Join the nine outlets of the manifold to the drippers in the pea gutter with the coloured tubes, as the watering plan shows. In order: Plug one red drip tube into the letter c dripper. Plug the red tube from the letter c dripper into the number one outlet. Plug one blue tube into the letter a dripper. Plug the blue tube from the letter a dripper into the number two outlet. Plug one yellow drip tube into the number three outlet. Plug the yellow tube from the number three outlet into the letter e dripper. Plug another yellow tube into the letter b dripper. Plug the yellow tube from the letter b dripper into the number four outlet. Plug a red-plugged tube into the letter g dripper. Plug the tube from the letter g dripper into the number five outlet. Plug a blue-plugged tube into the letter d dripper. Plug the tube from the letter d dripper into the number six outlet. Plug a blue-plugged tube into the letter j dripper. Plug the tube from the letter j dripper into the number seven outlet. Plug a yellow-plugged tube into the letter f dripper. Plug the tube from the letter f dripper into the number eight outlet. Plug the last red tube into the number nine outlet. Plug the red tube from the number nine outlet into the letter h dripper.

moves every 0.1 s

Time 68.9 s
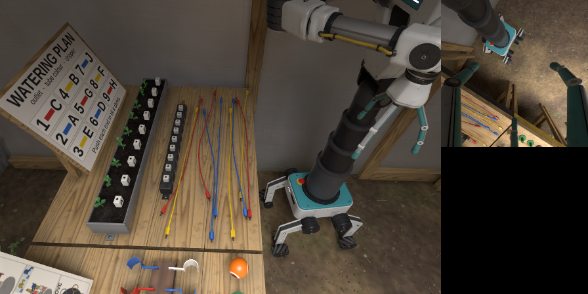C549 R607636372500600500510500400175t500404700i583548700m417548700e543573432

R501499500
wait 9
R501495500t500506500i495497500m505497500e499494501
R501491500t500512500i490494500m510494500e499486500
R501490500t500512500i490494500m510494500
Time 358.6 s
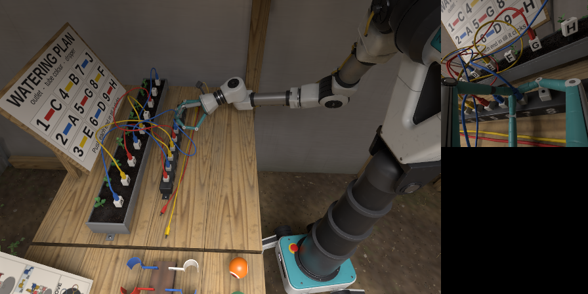C549 R450685443410536475518583553006t500491665i512507668m494499665e599643435

R502505501
hold
R502505500t500507498i482493490m511500493
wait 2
R502501500
R501498500t500506498i486495492m508500495
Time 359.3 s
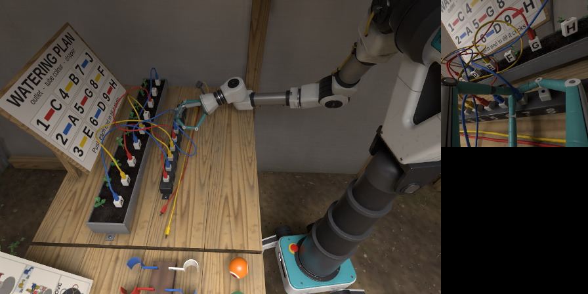C549 R450685443410536475518583553006t500491665i512507668m494499666e599643435

R501496500t500502499i495498498m503500498
R501495500t500499500i501500500m500500499
R501494500t500498500m499500500
R501493500t500498500i501500499m499501499
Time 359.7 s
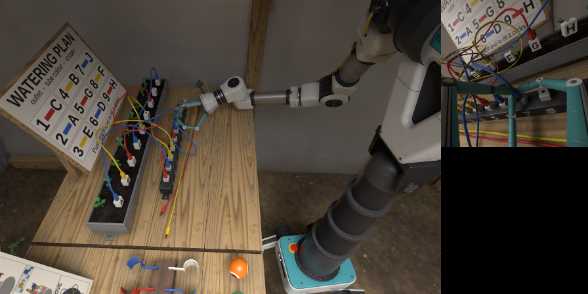C549 R450685443410536475519583553010t500490665i513508669m492499666e600643436

Rt500497500i502501499m499501499
R501495499t500494500i505502499m495505499
Rt500491501i505503499m490509500
Rt500494502i502501500m490511502
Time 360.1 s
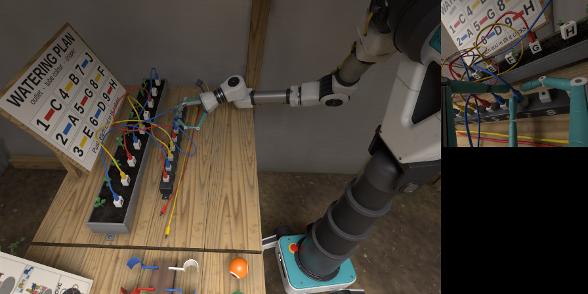C549 R450684443410536475518583553021t500483666i517510668m486505665e600643436

Rm495506502
Ri499500500m500501501
Rm502499500
hold
R502498499
R504497500
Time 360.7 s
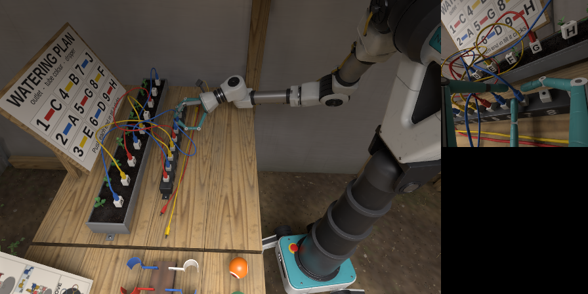C549 R450684443410536475518583553027t500480667i517510668m483510667e600643436

R509495501
R515493504e512499501
R522490506e519497503
R530486508e526495505
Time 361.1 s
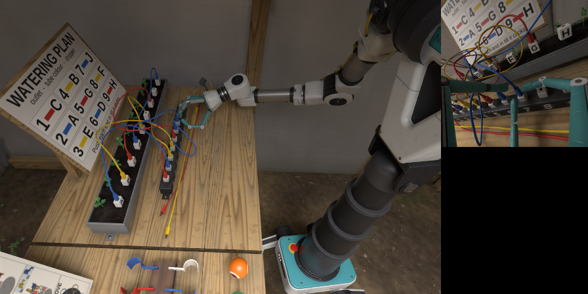C549 R455682444410536475518583553027t500480667i517510668m483510667e604642437

R536483507495501499500t500501500i499499499m501500500e532492506
R540482504486502497500t500504498i495497497m505498498
R536483493476503495500t500501500i499499499m501500500
R529486475467503494500t500504498i495497498m504497498
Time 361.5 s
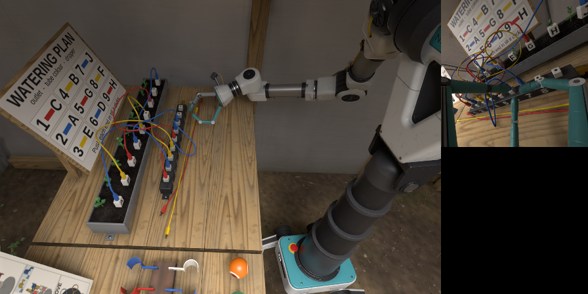C549 R466677444411535471522589539021t500482667i514508666m485509666e615639439

R520489459462503492500t500499501i501501501m499500501
R514491447460503490500m499500501
R510492441460502487500i503501502
R509493438461501484500
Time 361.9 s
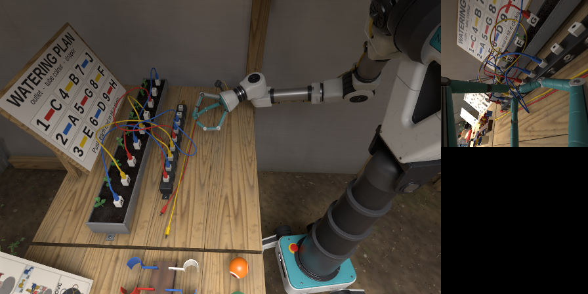C549 R471674428413530461533594498023t500482667i515509667m485509667e620639437

R508493437463500481500
R508492436466499478500
R508493436469499475500
R508493435471499472500
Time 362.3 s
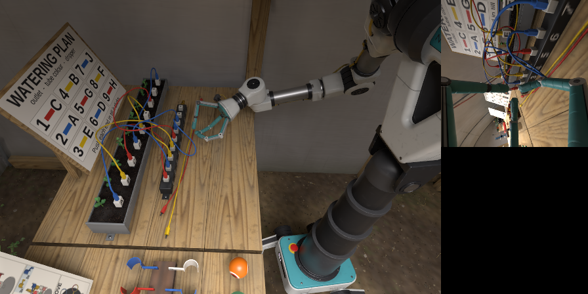C549 R473672407420532449553577466023t500482667i516508668m485509667e620635443

R505496436473501469500e469473549
R500499438475504467500e454469552
R496502442477507466500e437462554
R493504447480508466500
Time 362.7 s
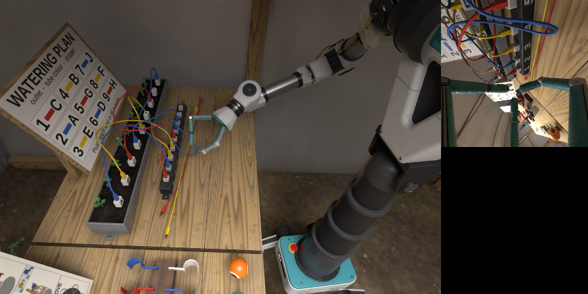C549 R473673387431543442572543446023t500482667i516508668m485509667e608626459

R492506451483509467500e421457541
R492506456487509468500e427469523
R492506459491509469500
R492506459494509469500
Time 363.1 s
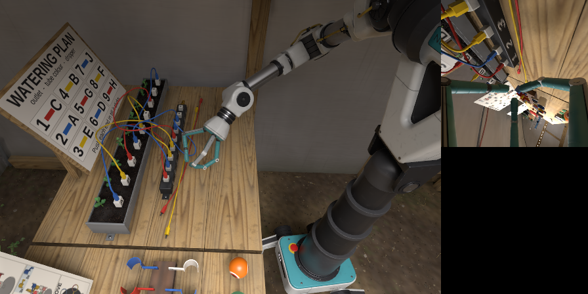C549 R471676374442555440575509435023t500482667i516508668m485509667e585616469

R491507453498509466500
R489508447503510464500
R487508443510509462500
R486508442517509463500
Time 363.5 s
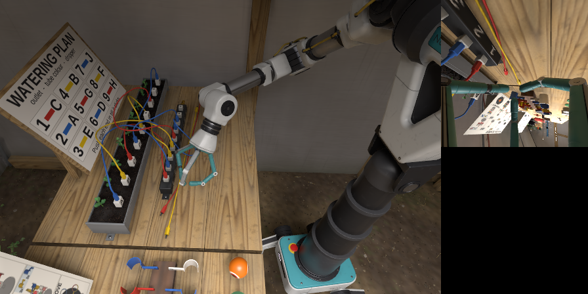C549 R469681358461575447567484428023t500482667i516508668m485509667e568624457

R486507443524509465500
R487508444529509468500
R485511448531510473500
R483516453529512477500
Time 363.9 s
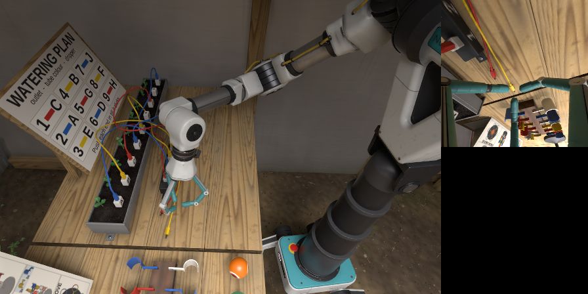C549 R465686343486595473553484417023t500482667i516508668m485509667e539625430

R481521461525513483500
R480524468520514488500
R481524475516512492500
R484520481512510495500
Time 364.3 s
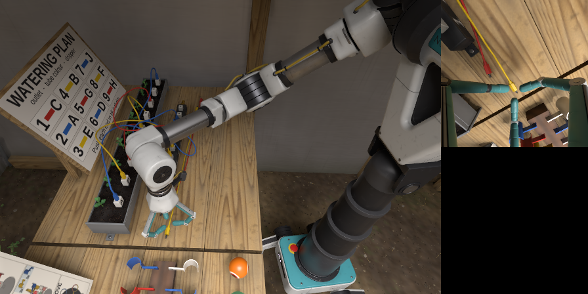C549 R459694334499600496540496408023t500482667i516508668m485509667e524619404

R490513488
R496506494504504499500
R500502498
hold
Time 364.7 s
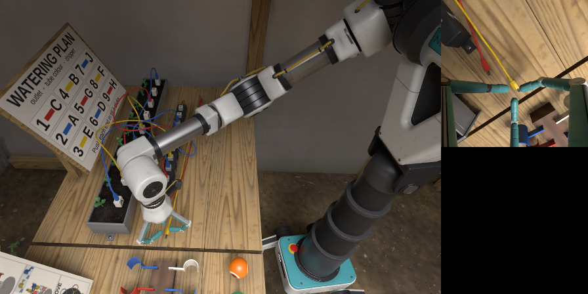C549 R457697332501600500535500406023t500482667i516508668m485509667e521617395

hold
hold
R501507502500498501500
R500515504500496501500
R500521506500495501500
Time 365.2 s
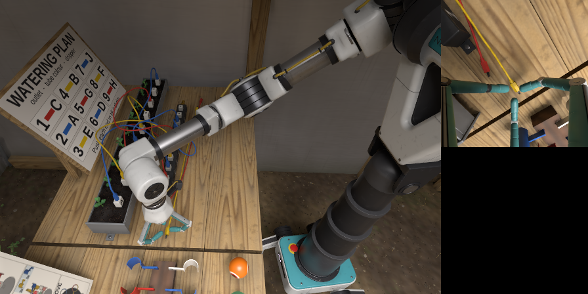C549 R457700333500600501537500407023t500482667i516508668m485509667e521617395

R500520505499495501500
R501517503
R501514501
R501509500
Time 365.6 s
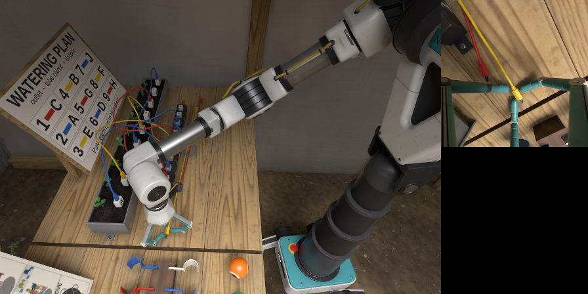C549 R457705334500600500541500409023t500482667i516508667m485509667e522618395

R501505499500500500500
Rt500500501
Rt500501501i498499500m502499500
Rt500503501i496498500m504498500
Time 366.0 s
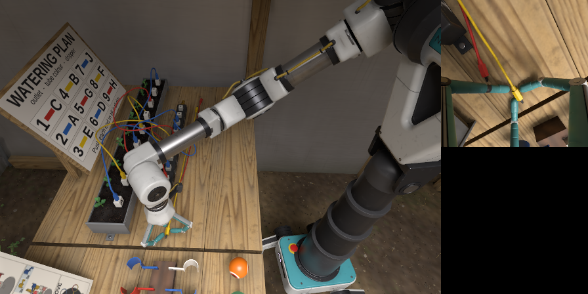C549 R457706334500600500541500409021t500483666i515508667m486508667e522618395

hold
Rt500503502i496498501m504498501
Rt500503502i501501501m499501501
Rt500503501
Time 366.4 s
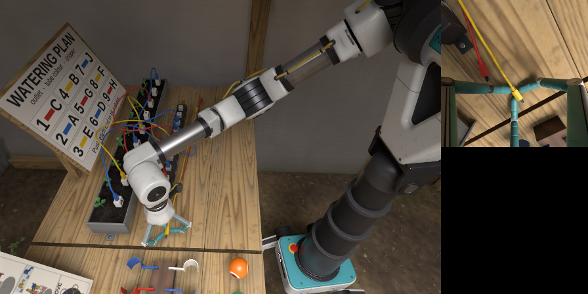C549 R457705334499600500541500409015t500487667i513507667m487507668e522618395

Rt500500499i497499498m503499498
R502503499t500501499i494497497m506496497
R502502499
R502498500m504498499
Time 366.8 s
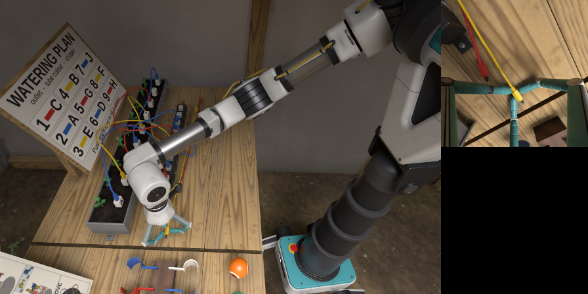C549 R457706334500600500541500409012t500487665i512507666m490504666e522618394

R502493500i495498499m503500499
R502488500
R501481499m503501499
R501476499
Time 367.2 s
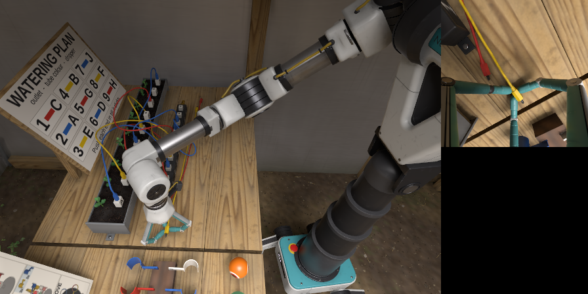C549 R457702334500600500541500409013t500487666i512507667m489505666e522618396

R501473499i495497497
R501479499
hold
R501494500
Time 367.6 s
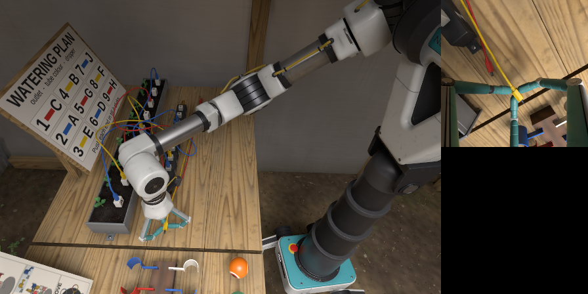C549 R457697334500600500541500409013t500487666i512506667m490505666e521617398

hold
hold
Rm503501499
R503498499t500502499i494496497m505501499
R513496500t500505497i491494495m508499497
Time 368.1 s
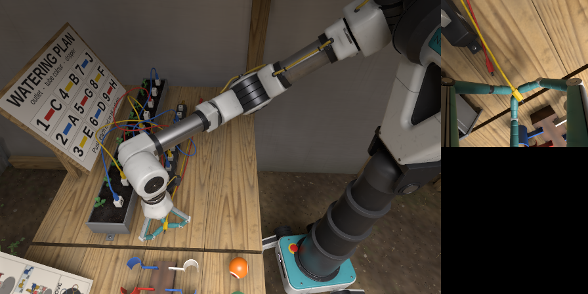C549 R457696334500600500541500409012t500488666i512506667m490506666e521616398

R526494501
R541490503501499500500i490495494m507498497
R553487503t500506498i489495495m508495496
R563484504e517512536
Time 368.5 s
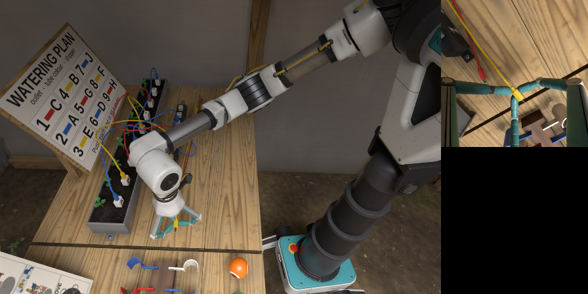C549 R467694335499600500541500409010t500489665i512506667m491504666e525620404

R571483505500499499500e518511538
R576482505500498499500i488493494e518509537
R578481505e514503536
R576478504500498499500e509498531
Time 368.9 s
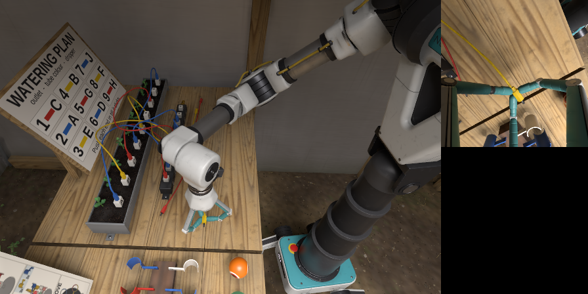C549 R489689337499600500542500409008t500490665i512507667m492502665e530623416

R571472502500498499500e499489526
R561460498500497499500e488480518
R551447494501496498500e473467509
R542437492501495498500e465459500
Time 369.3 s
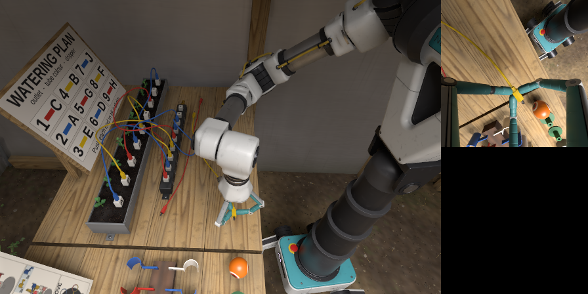C549 R509678336498600499545500411008t500490665i511507667m492501665e529619423

R537431490501494498500e460451494
R535429489501494499500e457444490
R534428488501494499500e455434486
R533429488501494499500e457428483
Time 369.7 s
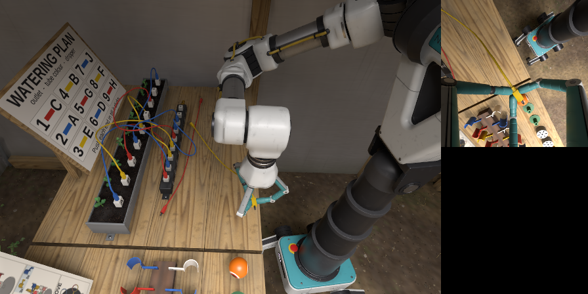C549 R520657333499600499550500414008t500490665i511507667m492501665e516603420

R530433488501495499500e462427482
R516453489e474444487
R499478490
R477509490500501499500
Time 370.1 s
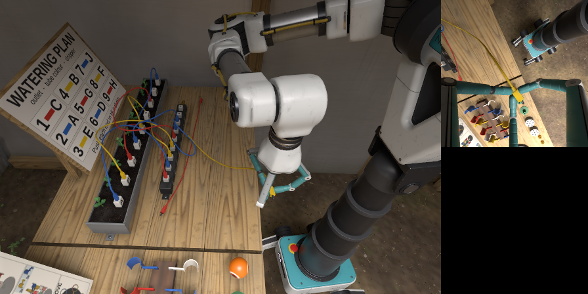C549 R526641330499600500554501416008t500490665i511507667m492501665e506584414

R461532491500503499500
R451546491500504499500
R447552492500505500500
R446555492500505500500
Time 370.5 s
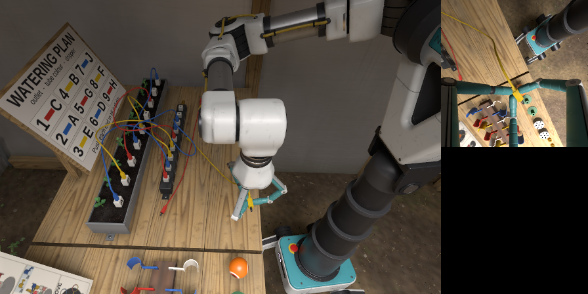C549 R513652328501600500551500414008t500490665i511507667m492501665e507587415

R446555493500505501500
R448558497500505501500
R451559502499505501500
R455561508499506501500
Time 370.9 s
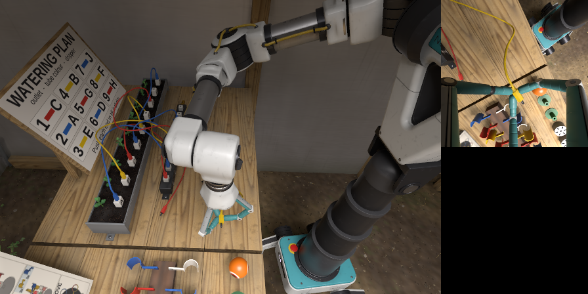C549 R496670327501600501546500411008t500490665i511507667m492501665e509593414

R458562512499506502500
R462560514500506502500
R466557514500506502500
R473550512
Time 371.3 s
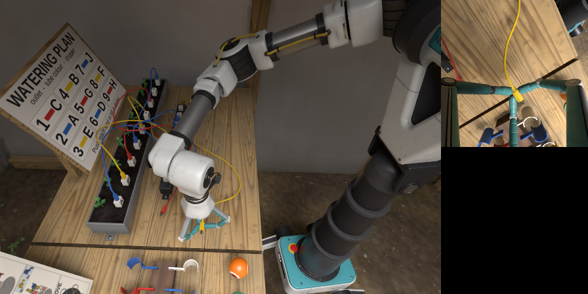C549 R483689331501600500540500408008t500490665i511507667m492501665e512600413

R480545510500504501500
R487537506
R492529503
R496518501
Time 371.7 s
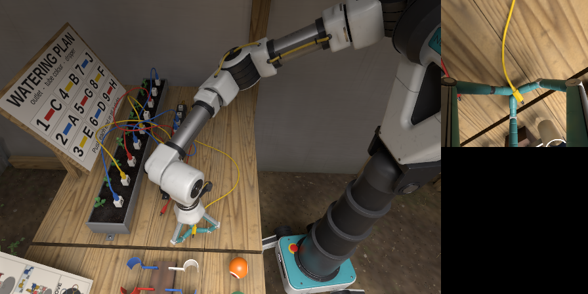C549 R478703333501600500537500407008t500490665i511507667m492501665e514605410

hold
hold
hold
hold
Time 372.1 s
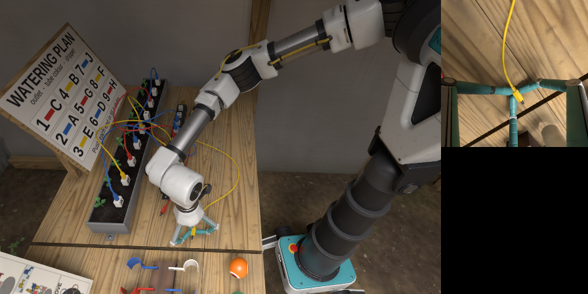C549 R477705334500600500537500407008t500490665i511507667m492501665e515606410

R501499499
hold
hold
R507488496500498501500
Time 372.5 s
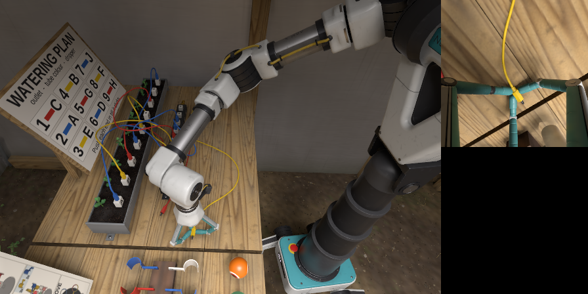C549 R477705334500600500537500407008t500490665i511507667m492501665e515606410

R514475493499496501500
R523459488499493502500
R529448485499491502500e491479511
R535437482500489502500
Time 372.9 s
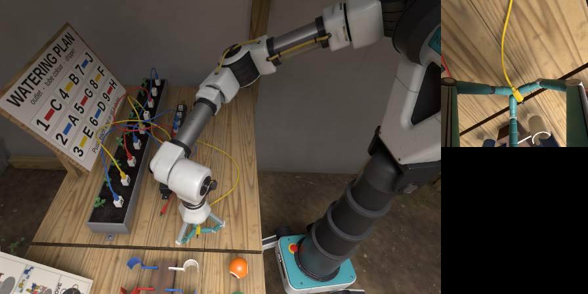C549 R482696331498600499543500410008t500490665i511507667m492501665e513602413

R539430480500488502500
R542426479500488502500
R543424478499487502500
R543423478499487502500
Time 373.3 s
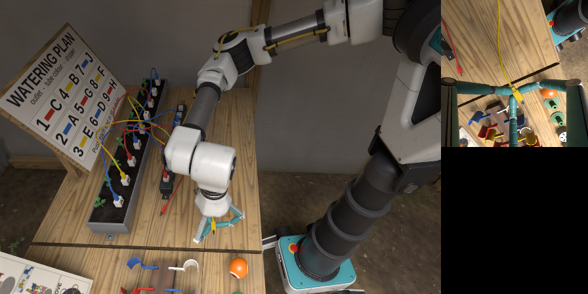C549 R494674324495600498554501416008t500490665i511507667m492501665e509594413

R543422478500487502500
R544422478500487502500
R544422478500487502500
R543423478500486502500e486464471
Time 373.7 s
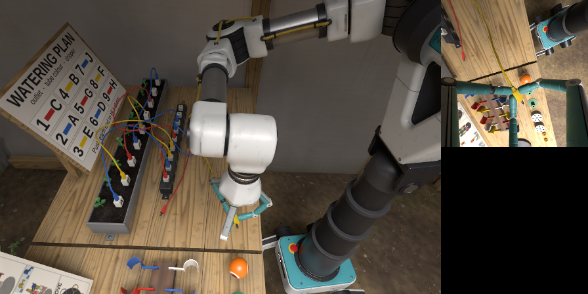C549 R507649317493600496565501424008t500490665i511507667m492501665e505585408

R543423479500486502500e486458469
R543423479500486502500e486444469
R541426481500487503500e488434472
R529437491499485506500e493431485
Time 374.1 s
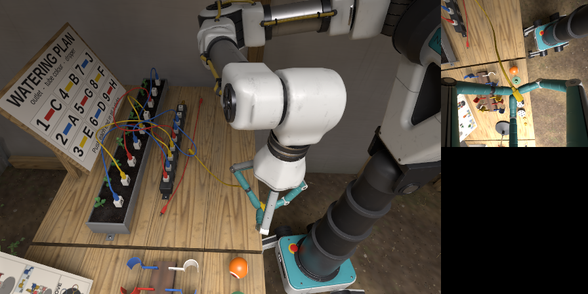C549 R520625311491599494576503435008t500490665i511507667m492501665e500569398

R514453504499484509500e496445505
R492474523499481513500
R474492540499480517500
R461503550498478520500
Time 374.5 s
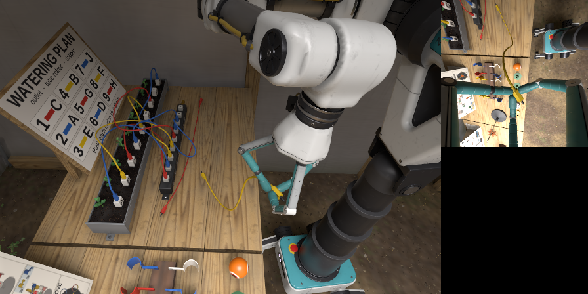C549 R519614314480597490586513450008t500490665i511507667m492501665e500554403

R456508555499478522500
R455510555501478523500
R455510555504479524500
R456510554507481525500
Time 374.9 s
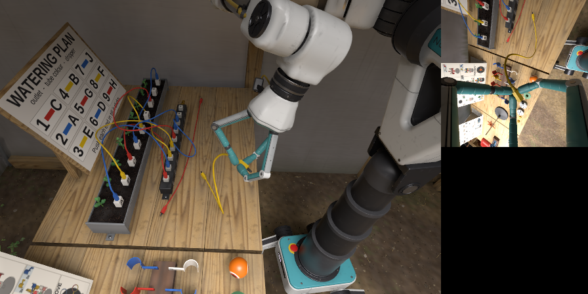C549 R504617332460590482590534471008t500490665i511507667m492501665e506555428

R456510553510482525500
R456510554511483525500
R456510555512484525500
R457511560512486523500
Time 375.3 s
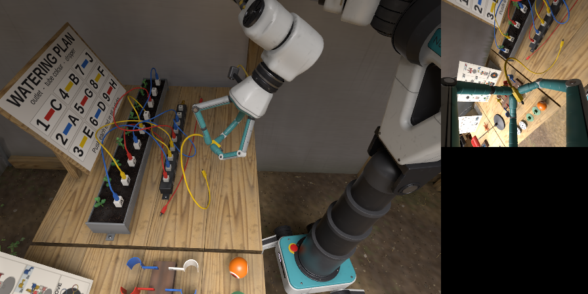C549 R488620349441579482581559493008t500490665i511507667m492501665e516556449

R459512564513489520500
R459512568514491518500e560505561
R460512570515493517500e560503555
R460512571515494516500e560501548
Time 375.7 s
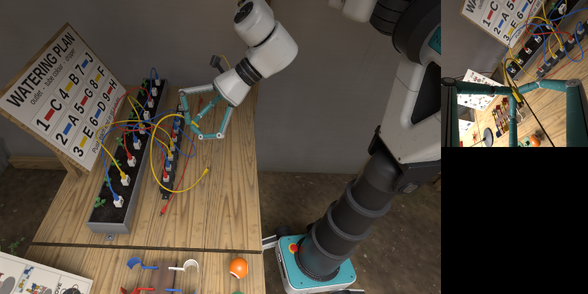C549 R474623370428568485567574511008t500490665i511507667m492501665e533557468

R460513571515495515500e558503542
R460513571516496515500e554504536
R461513570517496514500
R466512563516497512500
